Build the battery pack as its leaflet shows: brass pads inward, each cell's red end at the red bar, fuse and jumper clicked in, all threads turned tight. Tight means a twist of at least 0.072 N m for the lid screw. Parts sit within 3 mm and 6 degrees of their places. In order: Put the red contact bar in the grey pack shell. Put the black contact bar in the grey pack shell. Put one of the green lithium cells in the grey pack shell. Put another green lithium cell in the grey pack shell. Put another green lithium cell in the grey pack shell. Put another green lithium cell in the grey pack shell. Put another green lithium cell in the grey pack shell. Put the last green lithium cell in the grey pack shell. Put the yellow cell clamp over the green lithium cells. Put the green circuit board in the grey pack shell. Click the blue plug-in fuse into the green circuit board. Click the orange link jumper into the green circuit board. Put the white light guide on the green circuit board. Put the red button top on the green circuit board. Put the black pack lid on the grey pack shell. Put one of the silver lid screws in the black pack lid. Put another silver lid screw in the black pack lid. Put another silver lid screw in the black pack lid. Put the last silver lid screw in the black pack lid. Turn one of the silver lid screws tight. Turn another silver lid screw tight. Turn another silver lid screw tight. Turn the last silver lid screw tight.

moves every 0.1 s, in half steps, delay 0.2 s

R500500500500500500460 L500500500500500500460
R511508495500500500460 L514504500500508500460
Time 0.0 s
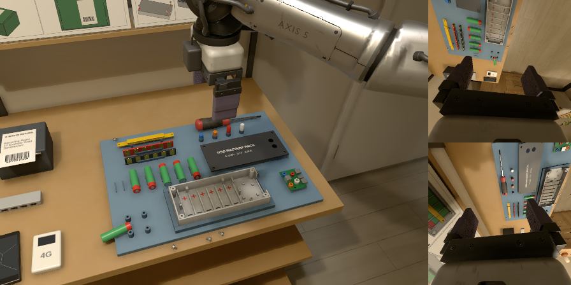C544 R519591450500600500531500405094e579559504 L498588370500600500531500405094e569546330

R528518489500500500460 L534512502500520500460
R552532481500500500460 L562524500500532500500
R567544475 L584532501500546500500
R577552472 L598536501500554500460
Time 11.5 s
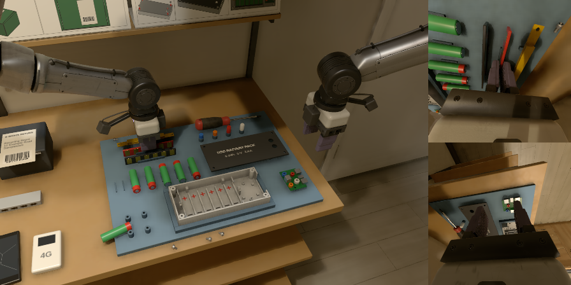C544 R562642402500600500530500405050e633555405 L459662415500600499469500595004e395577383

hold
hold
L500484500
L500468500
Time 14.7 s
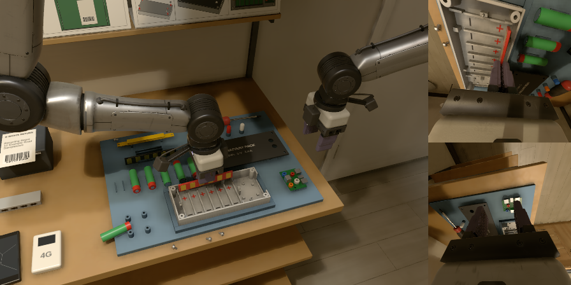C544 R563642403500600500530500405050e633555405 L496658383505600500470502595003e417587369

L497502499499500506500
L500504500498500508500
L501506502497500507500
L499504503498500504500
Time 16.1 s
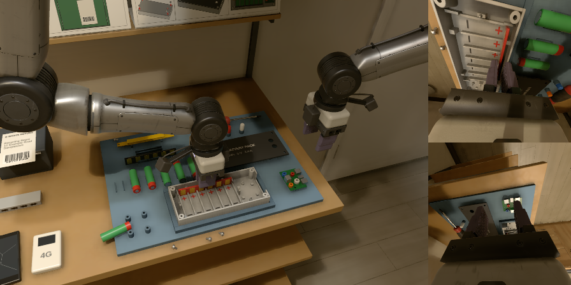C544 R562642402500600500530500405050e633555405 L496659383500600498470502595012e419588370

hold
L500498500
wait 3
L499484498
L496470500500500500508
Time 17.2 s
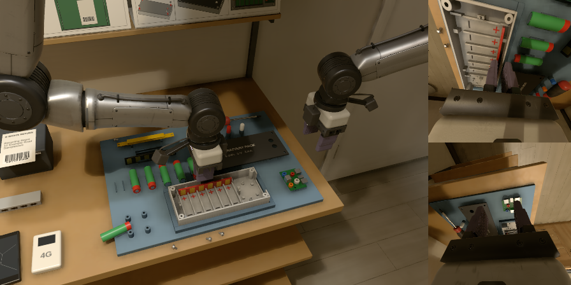C544 R563642402500600500530500405050e633555405 L492654386500600498470502595020e415587370

L424498552502500499500
L420500554502500499500
L422500553
L428502551e450472525
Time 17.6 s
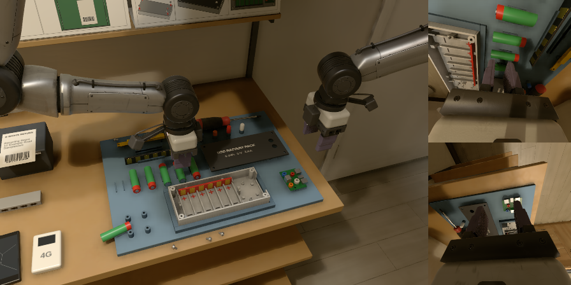C544 R562642402500600500530500405050e633555405 L477653396500600499470501595020e403581375

L441508541501500502500e460476523
L452514533
L470514520
L480510513
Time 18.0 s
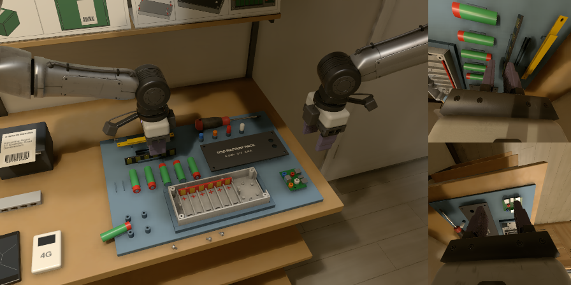C544 R562642402500600500530500405050e633555405 L463655407500600500470500595020e394576379

L490504507
hold
hold
hold
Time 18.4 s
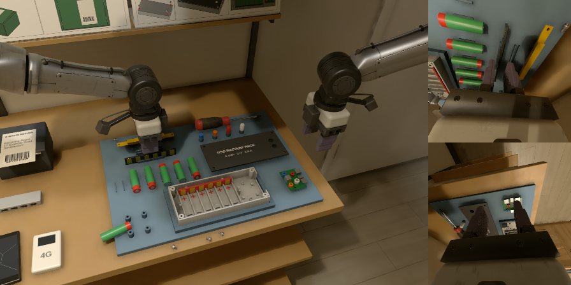C544 R562642402500600500530500405050e633555405 L461656408500600499470500595020e393575380

hold
L502516499502500499496
L502532499
L502530499
L500520500
hold
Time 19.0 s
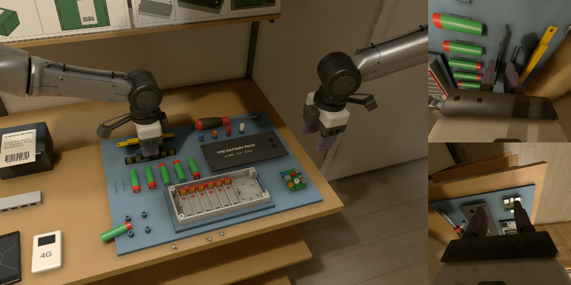C544 R562642402500600500530500405050e633555405 L461661408500600500470500595020e395577380

hold
L501500502500500500484
hold
hold
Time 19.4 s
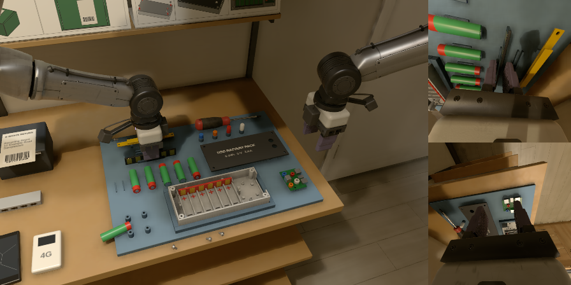C544 R562642402500600500530500405050e633555405 L461662408500600500470500595012e395577380

L500500500
hold
hold
L500484500
L500468500
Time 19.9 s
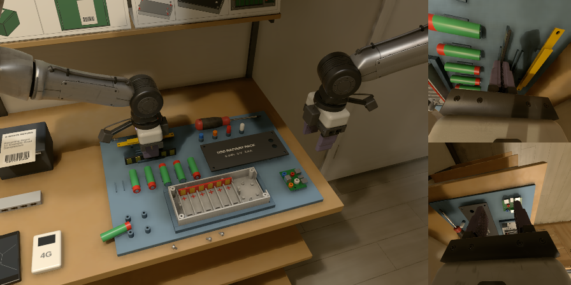C544 R562642402500600500530500405050e633555405 L461662408500600500470500595003e395577380

L500454500
L501448497500496500500
L507462493500484500500
L515482486500468500500
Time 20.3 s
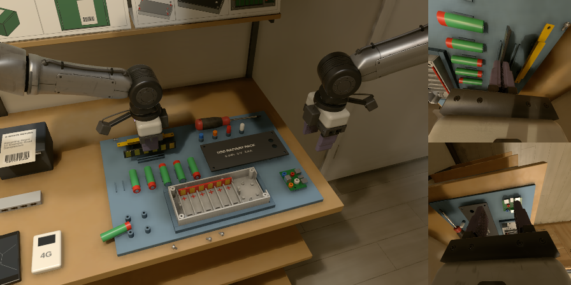C544 R562642403500600500530500405050e633555405 L461653408500600500469500595003e392575379

L526492474499444498500
L535496466501426497500
L540500460502416499500e543520434
L542500458500410500500e549518432
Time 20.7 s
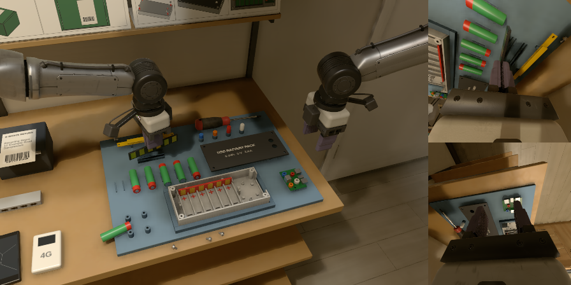C544 R562642402500600500530500405050e633555405 L468650401501600501428500570003e396577369

L542500461500408500500
L540500460502410499500
L540500460503410501500
L540500460503408501500e567500423
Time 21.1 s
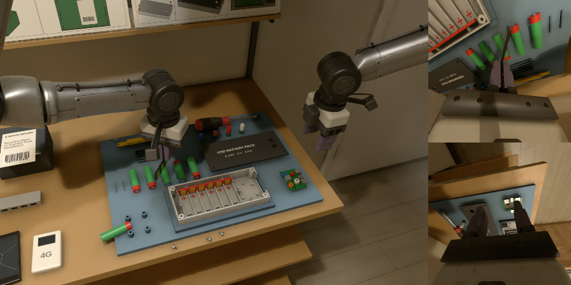C544 R562642402500600500530500405050e633555405 L477650392501600502400500508003e408580353

L540500460503408501500e569494427
L540500460501410502500e574488426
L540498460500410500500e579482427
L540498460501410502500e580476429
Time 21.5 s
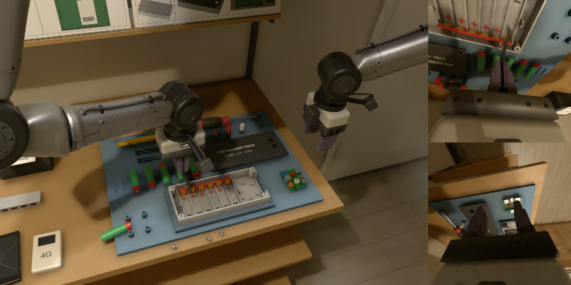C544 R562642402500600500530500405050e633555405 L484650384498600502414500449003e423579336

L539500458501410502500e584472434
L541500457501410502500e584466438
L540502460501412502500e584464446
L538504463501418502500e583462456
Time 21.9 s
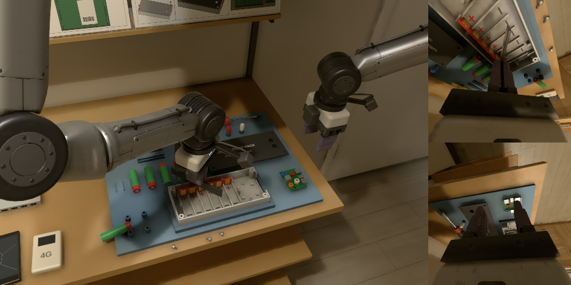C544 R562642402500600500530500405050e633555405 L493650375496600501467499406003e441573321

L530508469501430502500e569468467
L524510475500444500500e554474480
L515510483500462500500e536484489
L511506488500478500500
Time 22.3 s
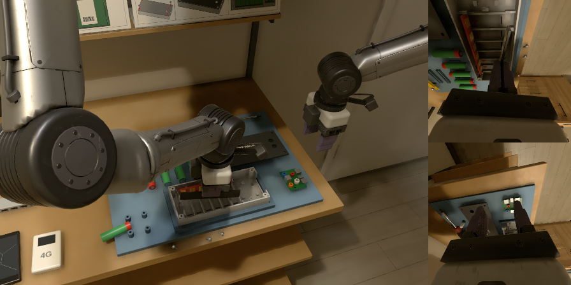C544 R562642402500600500530500405050e633555405 L500652367495600499524500403003e457566313

L505502497500490500500
L502500499
hold
hold
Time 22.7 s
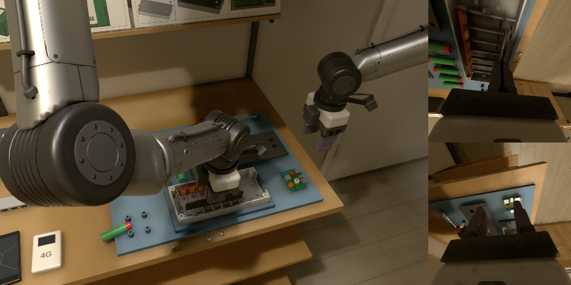C544 R562642402500600500530500405050e633555405 L501653366495600498531500405003e460565312

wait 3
L500512500
L502522499
L502522499
L502518499
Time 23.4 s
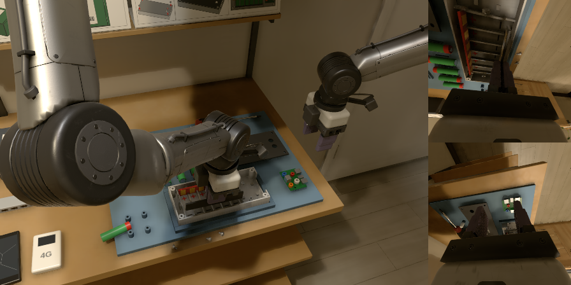C544 R562642402500600500530500405050e633555405 L501656366495600498530500405003e460566313

L501510502
L504504502
L503504501502500496500
L499506498502500492500
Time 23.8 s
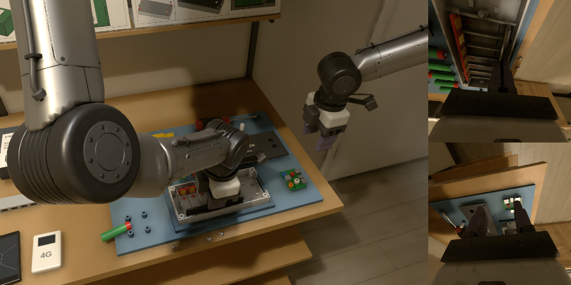C544 R562642403500600500530500405050e633555405 L502658366495600498530500405003e461567315

L498504497502500492500
L499502498
hold
hold
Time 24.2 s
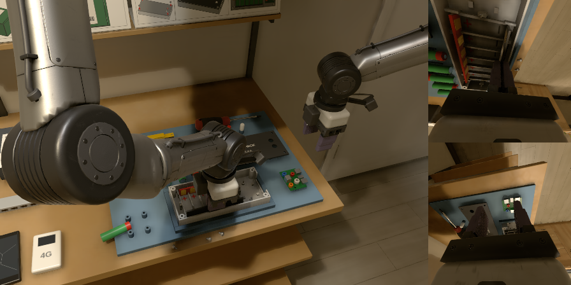C544 R562642403500600500530500405050e633555405 L502659366500600500530500405003e459567314

hold
L500500500500500500510
L500500500500500500509
hold
hold
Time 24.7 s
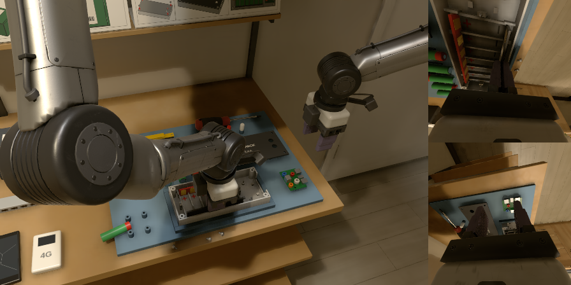C544 R562642402500600500530500405050e633555405 L502659366500600500530500405003e459567314

hold
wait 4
L500498500
hold
hold
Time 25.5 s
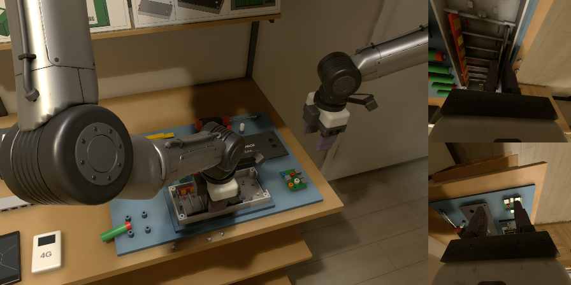C544 R562642402500600500530500405050e633555405 L502659366500600500530500405012e459567314

hold
L500486500
L497472502500500500540e491492489
L488474515500500500540
L474484533500500500540
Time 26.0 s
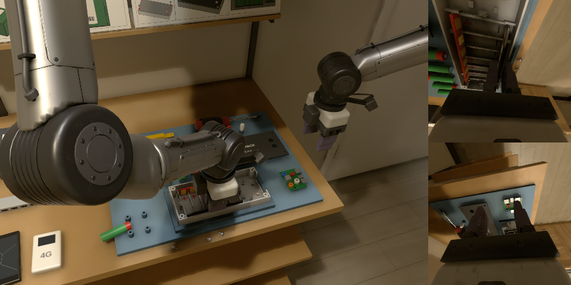C544 R563642402500600500530500405050e633555405 L502656366500600500530500405012e458566313

L460492559500500500540
L445498576500500500540e472534535
L439500582500500500540e467538541
L438502581500500500533e471536543
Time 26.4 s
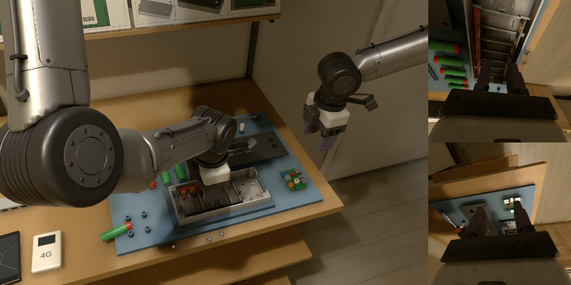C544 R563642402500600500530500405050e633555405 L495653375500600499530499405040e454570317

L452510569e478532543
L461520554e483528540
L473520536e488520529
L483516521
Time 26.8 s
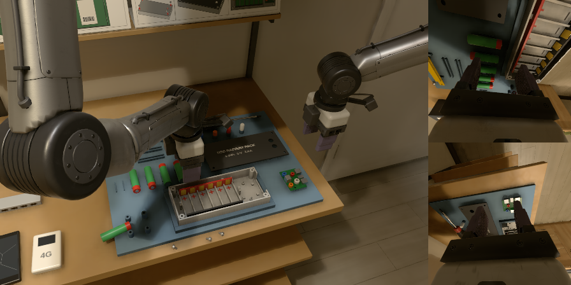C544 R562642403500600500530500405050e633555405 L482656393500600499530499405078e449577326

L494508509
hold
hold
hold
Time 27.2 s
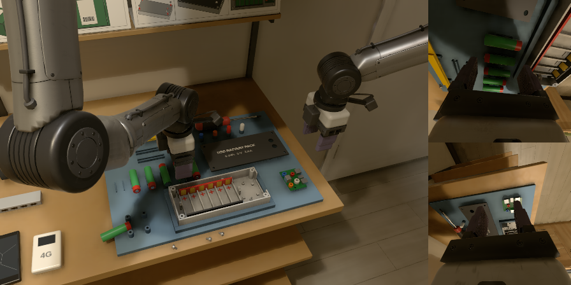C544 R562642402500600500530500405050e633555405 L480658396500600500530499405078e448579329

hold
L500516500500500500497
L500530500
L500528500
L502520499
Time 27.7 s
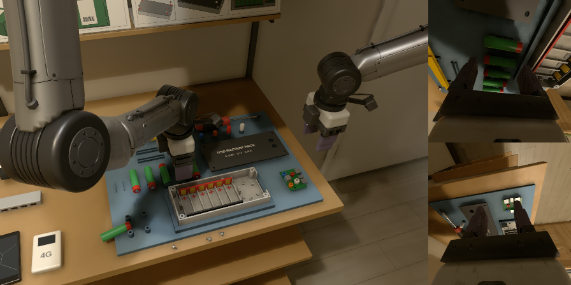C544 R562642403500600500530500405050e633555405 L480662396500600500530500405078e448579330

hold
hold
hold
L497500499501500502460
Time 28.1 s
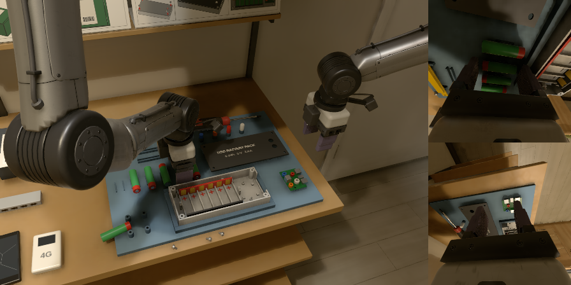C544 R562642402500600500530500405050e633555405 L481664396500600500530500405075e449580331

L499500498501500502460
L500500500500500500460
L500500500500500500490
L500500500500500500490
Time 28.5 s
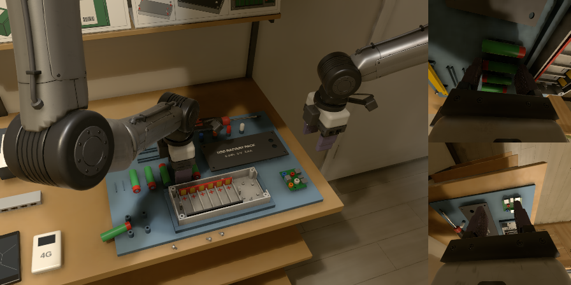C544 R562642402500600500530500405050e633555405 L480664396500600500530500405064e449580331

L500500500500500500490
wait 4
L500486500
L500470500
L500456500e492492484
L503448498e494490483
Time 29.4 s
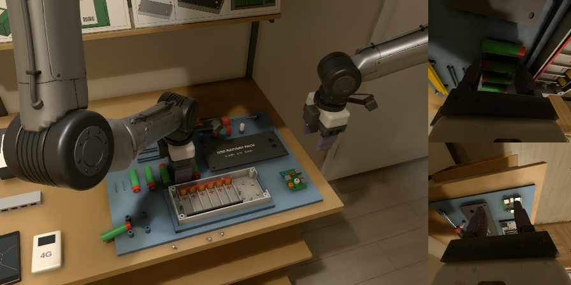C544 R562642403500600500530500405050e633555405 L480661396500600500530500405064e449579329

L518462491e506488484
L537480481
L560492468
L580498458
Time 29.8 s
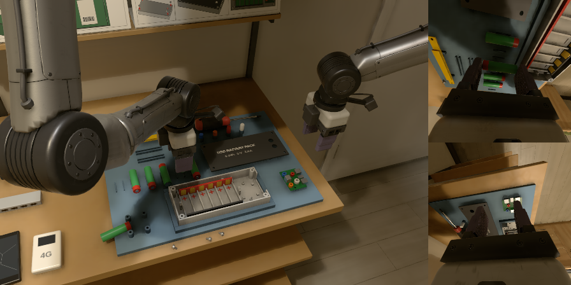C544 R562642403500600500530500405050e633555405 L483653394500600500530500405064e450576326

L588500452e550482482
L588500455e546484487
L573506462
L560510468
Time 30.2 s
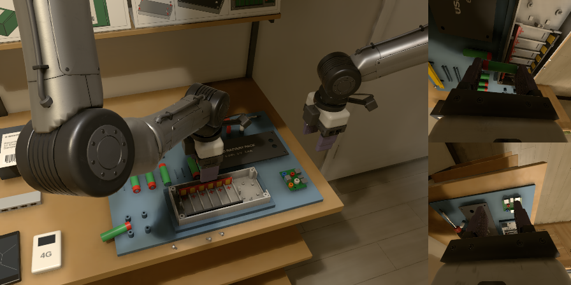C544 R562642402500600500530500405050e633555405 L502652384499600500530500405064e461573322

L541512478
L525508486
L510504493
hold
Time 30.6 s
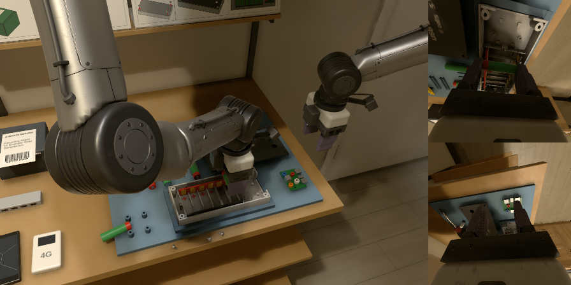C544 R563642402500600500530500405050e633555405 L511654379499600500530500405064e467571321

hold
L500500500
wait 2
L501510502
L502518503
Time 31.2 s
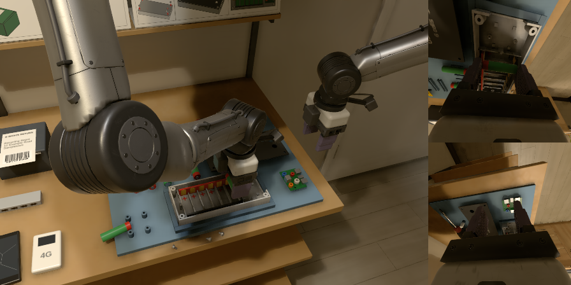C544 R562642402500600500530500405050e633555405 L512654378500600500530500405064e467571321

L501520502
L500518500
L500516500
L501514502
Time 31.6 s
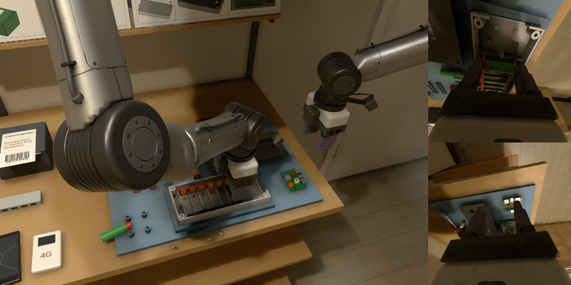C544 R563642403500600500530500405050e633555405 L513658379500600500530500405064e468572323

L500508500
hold
hold
L499500498500500500510
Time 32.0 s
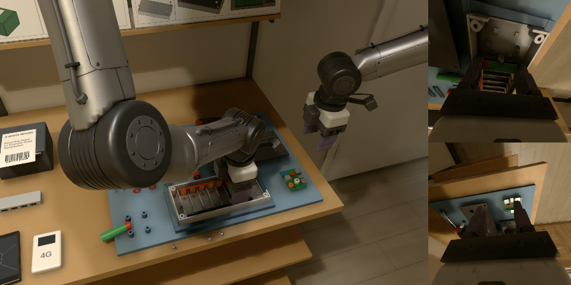C544 R562642402500600500530500405050e633555405 L513660379500600500530500405064e468573324

L500500500500500500503
hold
hold
hold
hold
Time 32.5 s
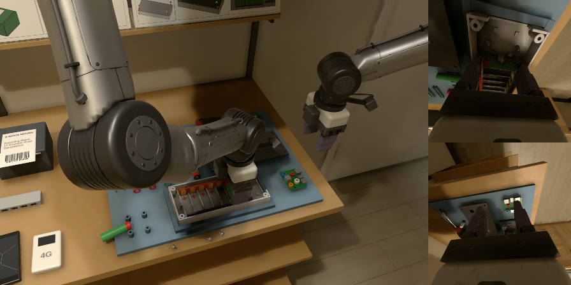C544 R562642402500600500530500405050e633555405 L513660379500600500530500405069e468573324

hold
hold
L500486500e492498495
L496472500500500500511
L482474505
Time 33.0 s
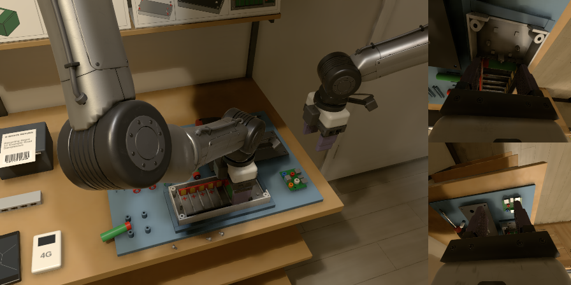C544 R562642402500600500530500405050e633555405 L513660379500600500530500405067e467573324

L464484511
L442492521
L422498527e448512500
L411500532e438514504
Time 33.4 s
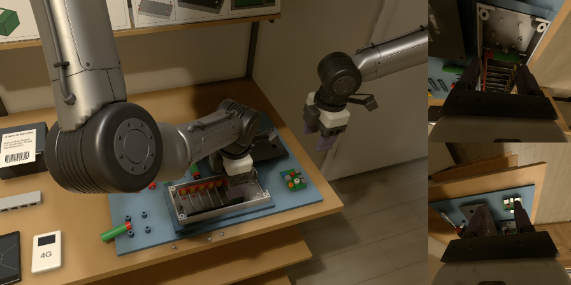C544 R563642402500600500530500405050e633555405 L507655380500600500530500405078e463572322

L409500533e439512506
L412500530e442510506
L416502528e444510510
L428508525
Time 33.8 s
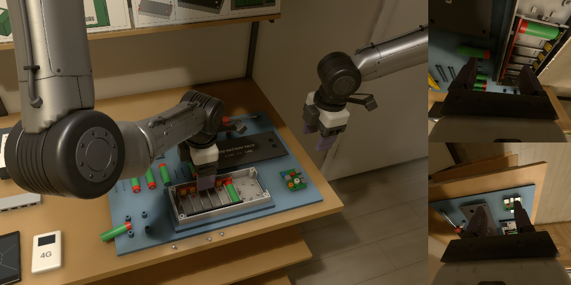C544 R562642402500600500530500405050e633555405 L486655388500600500530500405078e449575323

L444514520
L463512512
L477510508
L489506502
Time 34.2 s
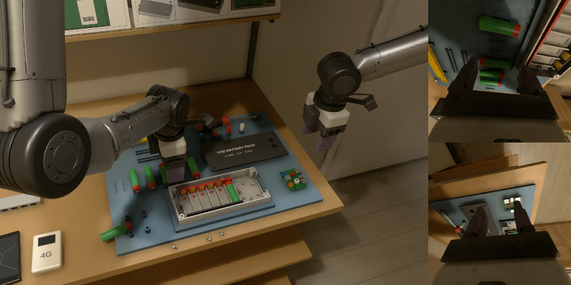C544 R562642402500600500530500405050e633555405 L473657393500600500531500405078e441576326

hold
hold
L500500500
hold
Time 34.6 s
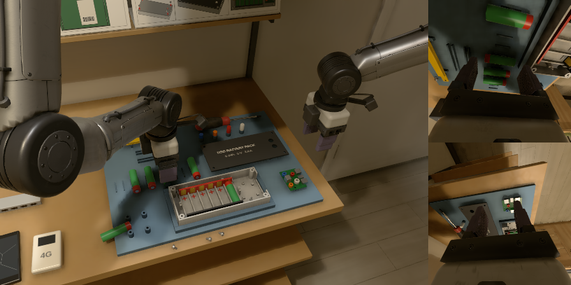C544 R562642402500600500530500405050e633555405 L471658393500600500530500405078e441577326

hold
L500514500500500500497
L500528500
L500528500
L500520500
hold
